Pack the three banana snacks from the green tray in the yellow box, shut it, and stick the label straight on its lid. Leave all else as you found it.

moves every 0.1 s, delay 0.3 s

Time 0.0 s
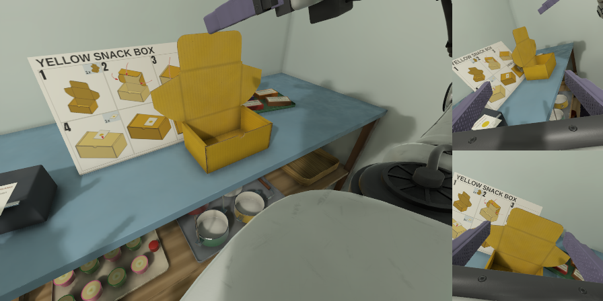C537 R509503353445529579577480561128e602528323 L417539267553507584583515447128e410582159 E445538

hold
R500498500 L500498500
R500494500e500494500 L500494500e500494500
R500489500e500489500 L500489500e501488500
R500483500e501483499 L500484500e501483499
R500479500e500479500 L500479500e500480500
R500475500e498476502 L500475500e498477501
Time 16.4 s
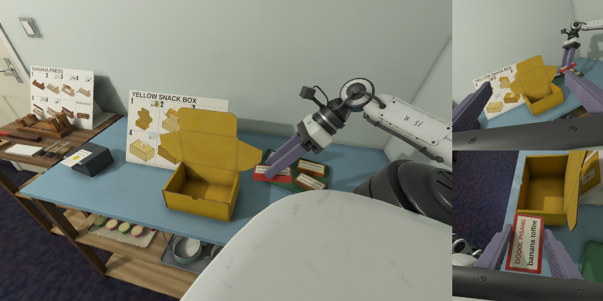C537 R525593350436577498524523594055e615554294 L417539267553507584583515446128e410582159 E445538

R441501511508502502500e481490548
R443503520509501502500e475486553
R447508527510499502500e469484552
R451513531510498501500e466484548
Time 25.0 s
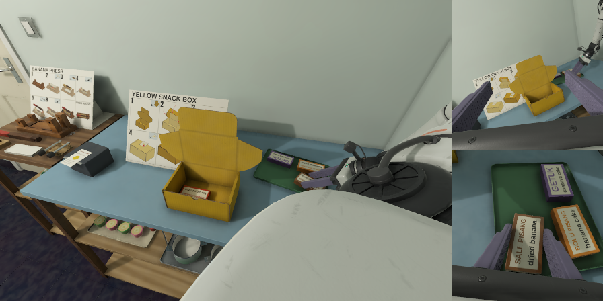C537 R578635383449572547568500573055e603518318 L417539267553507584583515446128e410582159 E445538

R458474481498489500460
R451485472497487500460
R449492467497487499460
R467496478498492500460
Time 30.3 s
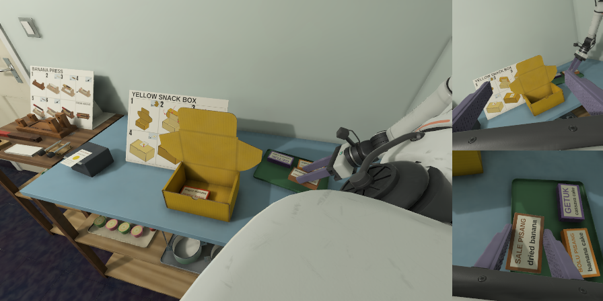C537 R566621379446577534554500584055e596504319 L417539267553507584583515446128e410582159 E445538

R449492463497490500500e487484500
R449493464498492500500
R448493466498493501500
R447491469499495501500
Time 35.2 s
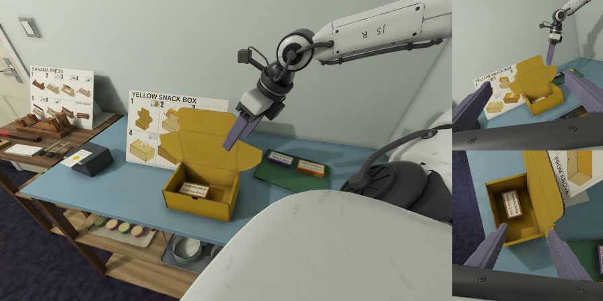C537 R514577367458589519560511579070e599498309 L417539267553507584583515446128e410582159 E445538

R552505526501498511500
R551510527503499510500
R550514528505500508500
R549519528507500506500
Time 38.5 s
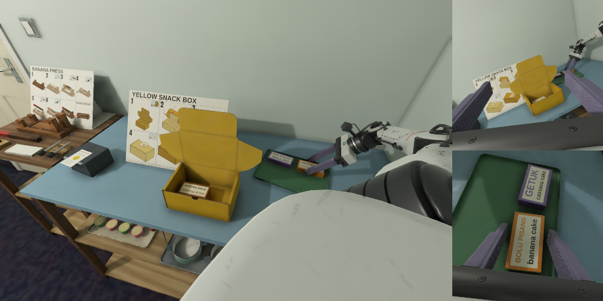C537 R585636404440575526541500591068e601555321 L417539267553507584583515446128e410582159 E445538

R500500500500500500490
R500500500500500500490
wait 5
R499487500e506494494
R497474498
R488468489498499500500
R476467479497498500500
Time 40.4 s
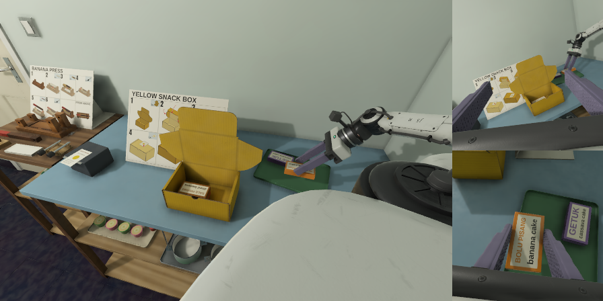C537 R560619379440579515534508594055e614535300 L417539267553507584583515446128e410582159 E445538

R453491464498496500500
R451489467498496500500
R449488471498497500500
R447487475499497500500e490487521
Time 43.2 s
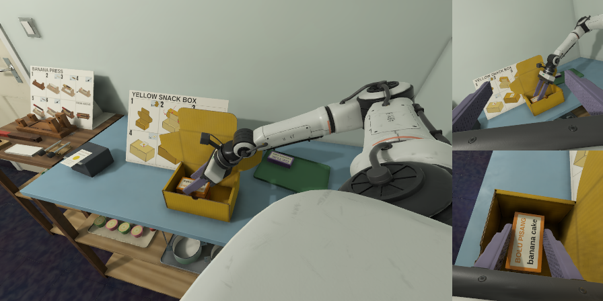C537 R471626369436575516525500597055e580542343 L417539267553507584583515446128e410582159 E445538

hold
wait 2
R502486499 L504507503500499506460
R504472498 L508516506499499514460
R503459493 L512525508499498522460
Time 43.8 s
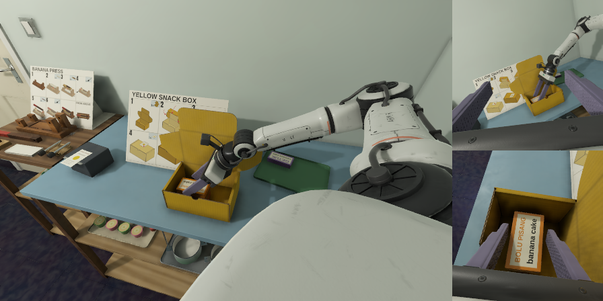C537 R472626369437576516525500597067e580542343 L417539267553507584583515446128e410582159 E445538

R498451487 L512533509499497529500
R489453475501497499500 L510539509499497535460
R481460464502493498460 L507542509500498538460
R476465459503490496500 L502540508501500539460
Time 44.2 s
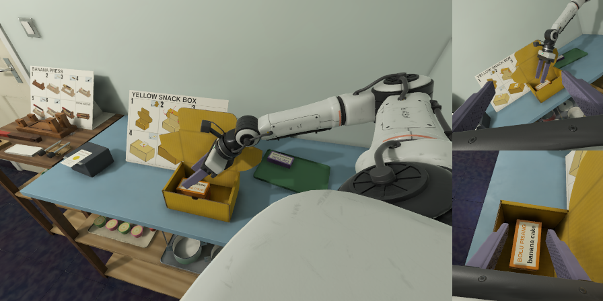C537 R472609366437576516525500597067e585536339 L421550270546524586576540449096e410581157 E445538

R474467457503487495500 L497536505501501540470
R473468456503486496500 L493532503502501540500
R473468457503487497500 L491529502502502540500
R473467458503488497500e453509518 L488524502503504540500
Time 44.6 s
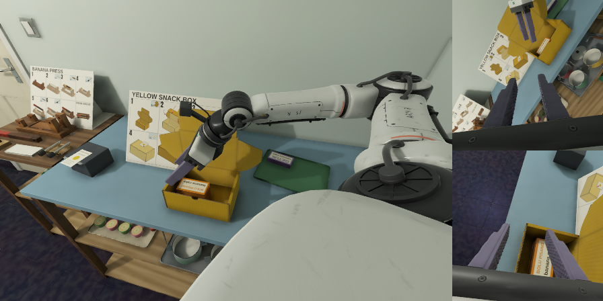C537 R463593349439578511511495599041e579539343 L423567274524543587541576450026e411580154 E445538

R472466460503488497500e445503516 L486520501503505539500
R474462467503488496500e442498513 L485517500503505539500
R478460473503487494500e439491508 L486513499503506539500
R479460473503488490500e432483504 L486510499502508539500
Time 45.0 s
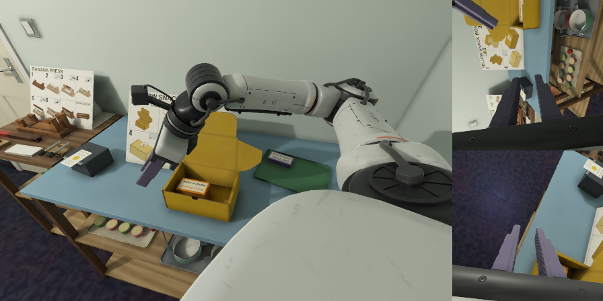C537 R451578331441581504492490599027e559544351 L418578274501547588487588454026e414581148 E445538

R479462471502491487500e428474497 L486507499502509539500
R485468479502493487500 L487506498502510539500
R492475490502493490500 L490503497502510538500
R497486498501496495500 L494502497502511538500
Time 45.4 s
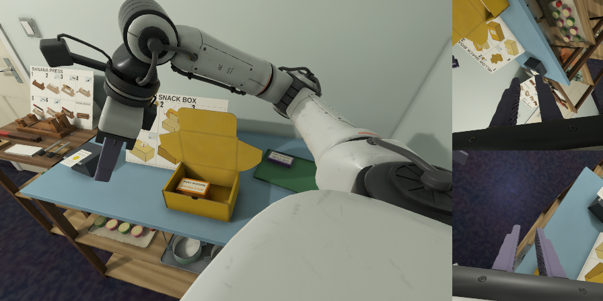C537 R441561318453588498474489596027e530536352 L412582274485539591435565462026e417580142 E445538

L495501497501513538500
L498500497501514537500
L500498496501514537500
L503498495501515537500
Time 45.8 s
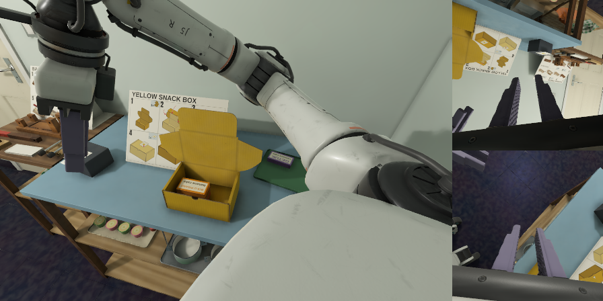C537 R439554316462593497467490594027e520530350 L409583273483526595404517478026e418574134 E445538

L504497495501516537500
L506497495501516536500
L507497493500517536500
L508497492500517536500
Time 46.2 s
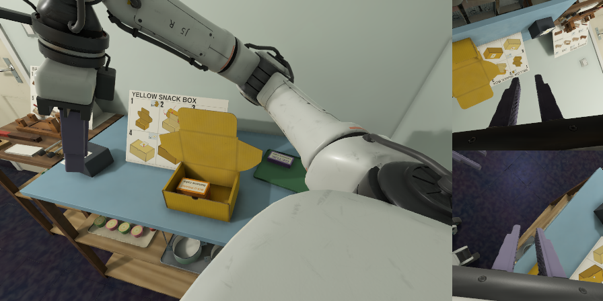C537 R439554316462592497467490594027e520531350 L410582271493517598407462500026e416564130 E445538

L508497491500518536500
L508498490500518535500
L506497488499518535500
L505497487499519535500
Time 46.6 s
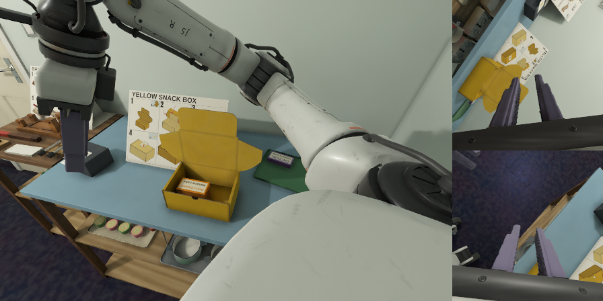C537 R439554316462592497467490594027e520531350 L413581268509517598444420520026e412550129 E445538

L503496487499519535500
L500495486499519535500
L498493485498519535500
L494490484498518536500
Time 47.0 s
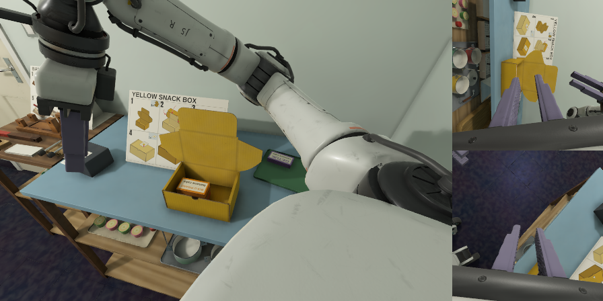C537 R439554316462592497467490594027e520531350 L415579262525528593500404528026e411542128 E445538

L491488484498517536500
L488486483497517536500
L485482482497517536500
L482477482496515536500
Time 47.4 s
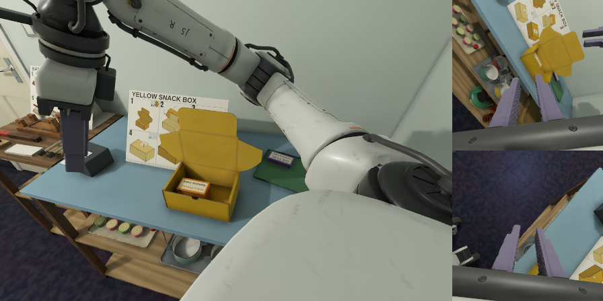C537 R439554316462592497467490594027e520531350 L413575255529545584556421523026e413538126 E445538

L481474482495514536500
L482473482495512533500
L483474484496509529500
L487479488497506522500
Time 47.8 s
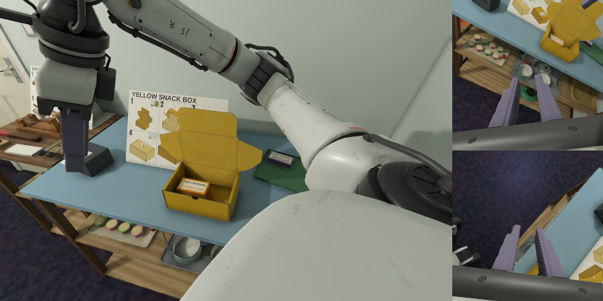C537 R439554316462592497467490594027e520531350 L405566247517564575593465509026e414534125 E445538

L491485492498504514500
L495492496499502507500
hold
hold
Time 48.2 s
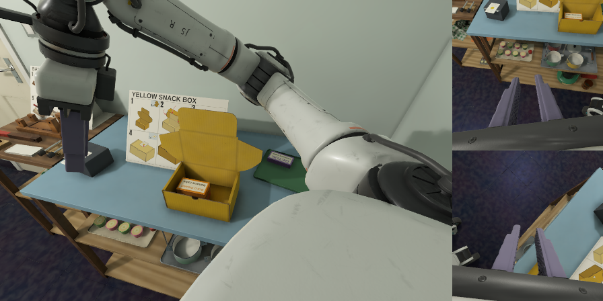C537 R439554316462592497467490594027e520531350 L399557241501570571600498500026e415532124 E445538

hold
E507501
E529504
E561509
E595514
E621517
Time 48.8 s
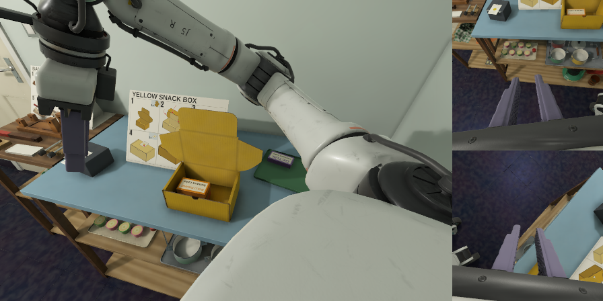C537 R441554317462592497468490594027e522531350 L399556243501571571600500498026e413532125 E446538

E636519
E636520
E623518
E597514
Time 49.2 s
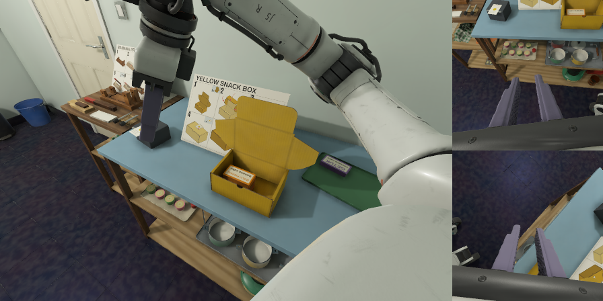C541 R480553335464592513508490599027e568529333 L413555283529571564591500458026e379531170 E470541

E562509
hold
hold
hold
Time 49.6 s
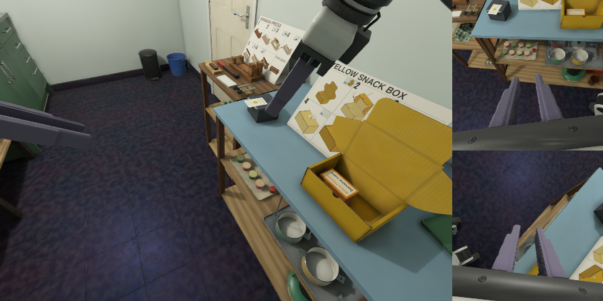C545 R534551333475592529556490582027e610528288 L450553321557571542559500419026e366530239 E499545

hold
hold
hold
hold
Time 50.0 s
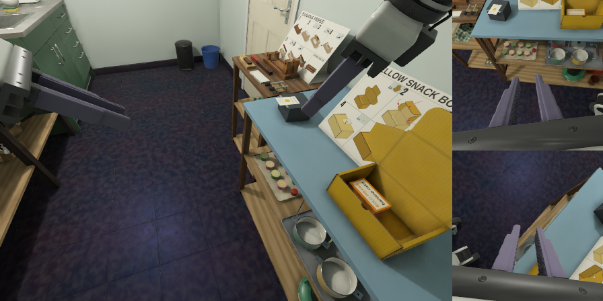C546 R541551330477592530562490578027e614528280 L457553325560571537553500415026e367529248 E503546

B506500505
B519500517
B535501530
L499502503 B548502540
R499502503499499499500 B555502546
B556502548
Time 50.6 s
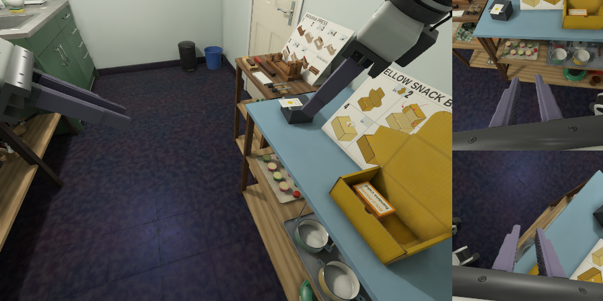C545 R541551331477592531562489578027e613528285 L457553325560571538553501415026e366530250 E503546

R499499499500500500500 B552502545
R499499499 B543502538
B530501527
B515501513
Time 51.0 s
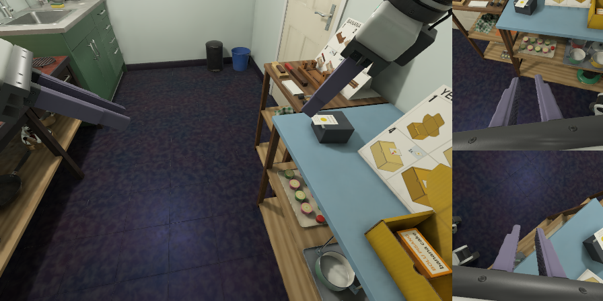C546 R541551331477593530561490579027e612528285 L457553324560571538553500415026e366529248 E503546

R502499497 L501498498 B508500497
B515500479
R501500500 B530499462
R501502504 L502502505 B545498449
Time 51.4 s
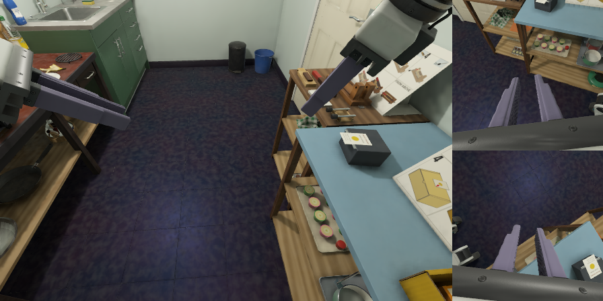C546 R541551330477593530561490578027e614527280 L457553324560571537553500415026e367529249 E503546

L502502504 B555497440
R502501501 B558497435
B556497436
B550497443
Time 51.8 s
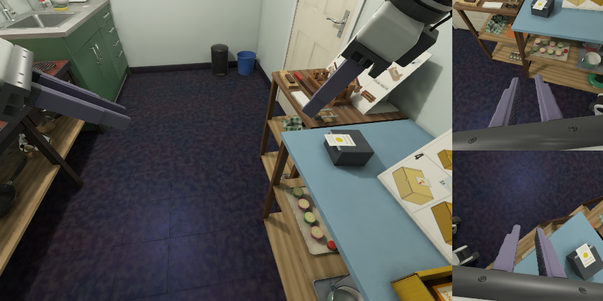C546 R542551330477593530561489578027e616528281 L457553325560571538553500415026e368529255 E503546

B540498454
B527499469
L499499497 B511499486
R498498498 L498499497 B500500494
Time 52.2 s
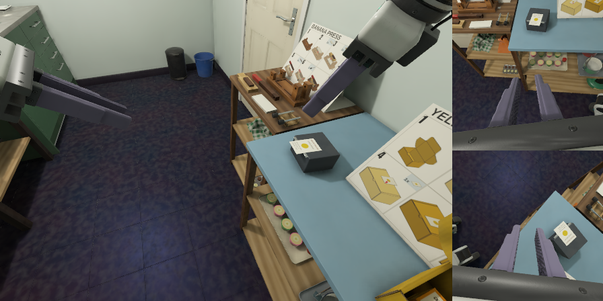C546 R542551330477593530561490578027e615528280 L457553325560571537553500415026e367529252 E503546

B496500491
R499500499 B496500481
R501502501 B496500471
R502501500 B495500462
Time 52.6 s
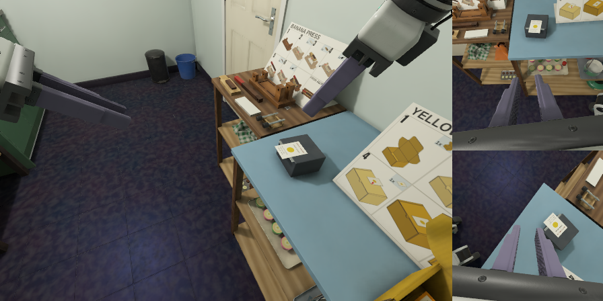C546 R541551331477593530561490578027e614528280 L457553325560571537553500415026e367529249 E503546

R501499499 B494501454
L501500500 B492501447
B491501440
B490500435
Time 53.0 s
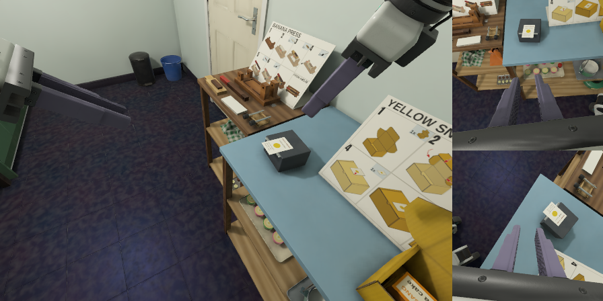C546 R542551330477593530561490578027e615528278 L457553325560571537553500415026e367529251 E503546

R501500499 B489500430
B488501426
B488501423
R500500500 L500499500 B488501420
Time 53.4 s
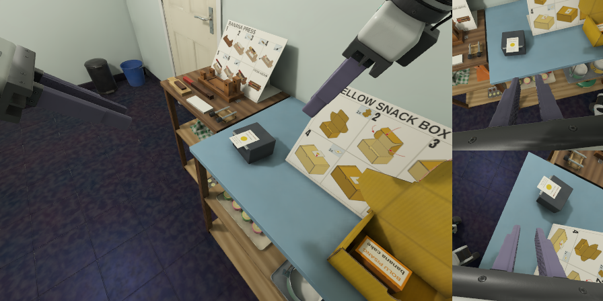C546 R542551330477593530561490578027e616528276 L457553325560571537553500415026e368529252 E503546

B488501419
R501500500500501500500 B487501419
B487501420
B488501421
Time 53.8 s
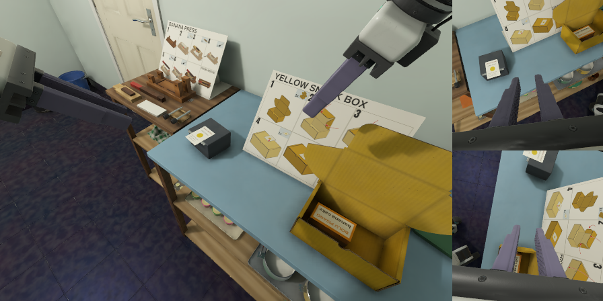C546 R542551330477593530561490578027e616528276 L457553325560571537553500415026e368529252 E503546

B488501424
B489501427
R499500500 B489501432
B490500437
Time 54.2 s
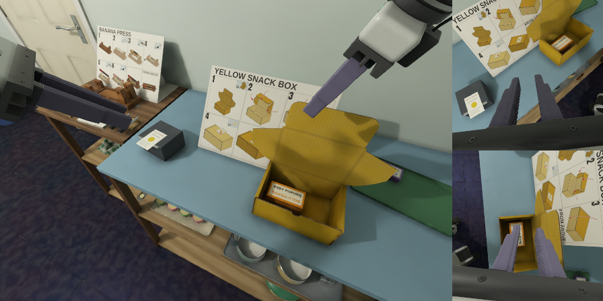C546 R542551330477592531562490578027e616528276 L457553325560571537553500415026e368529252 E503546

B491500444
B493500451
L499500500 B494500458
R499500500 B495500465
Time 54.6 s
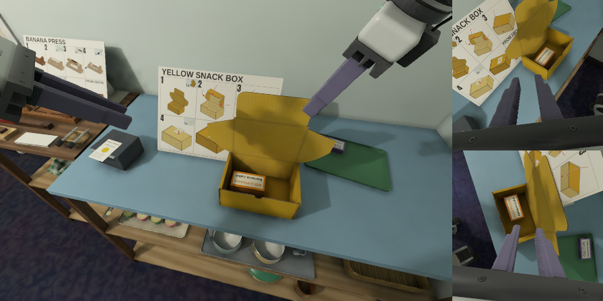C546 R542551330477592531562490578027e615528278 L457553325560571537553500415026e367529251 E503546

L499500499 B496501474
R499500500 B497500483
R498500501500499500500 B498500492
L499500500
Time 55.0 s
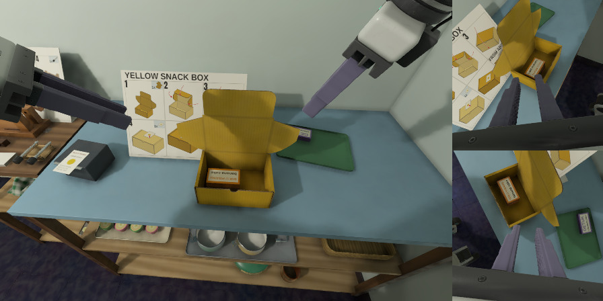C546 R542551330477592530562490578027e614528279 L457553325560571537553500415026e367529250 E503546

hold
hold
hold
R496506512501494500500 L503506511498504505500
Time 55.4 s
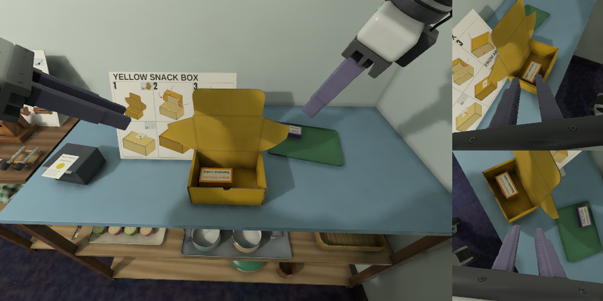C546 R541551330477592530561490578027e614528280 L457553325560571538553500415026e366529248 E503546

R492514526501487499500 L506513524497509510500
R489524537497482497500 L511523536496513514500
R489531542494479494500 L513530542496516518500
R495535542492478489500 L512530545497517521500
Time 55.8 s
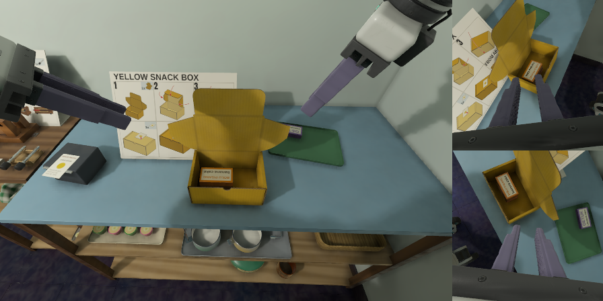C545 R540553334475592530556489582027e612530283 L458555328558574534549501413026e370527257 E503546

R503536541491479486500 L511528545497516522500e552486559
R506533536492480485500 L510525542496515522500e559484552
R508530529494481485500 L508521539495514522500
R506526521497488489500 L507518533495514522500
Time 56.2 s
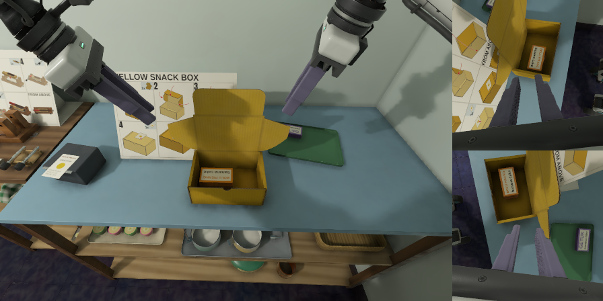C546 R537566351480597511527494596027e594530294 L463567346542589516525506403026e388522284 E503546

R504522515500495495500 L506516526496513521500
R503514509 L505517520498508514500
L505517515500503507500
L501512509
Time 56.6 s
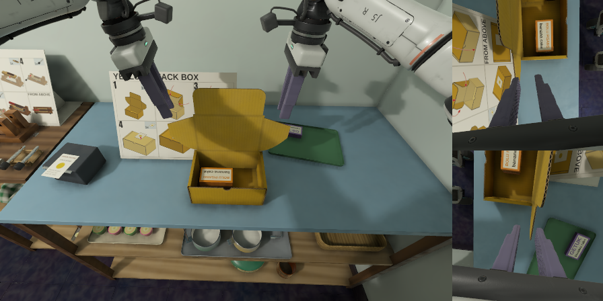C546 R540579362496600499504501600027e577529299 L466576361513599501502501400026e417518301 E503546

R499499500
R500500500500500500500 L500500501
R500500500
hold
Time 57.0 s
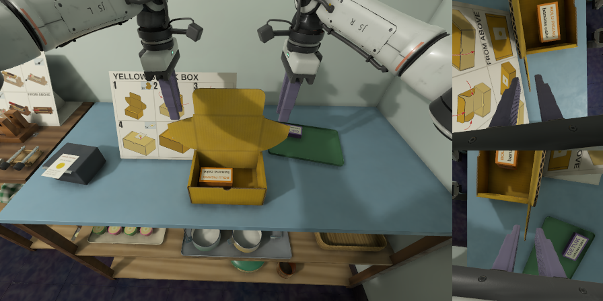C546 R540581364496600500503500600027e577530299 L468581366503600499497499400026e425520304 E503546

hold
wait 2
R499499500
hold
hold
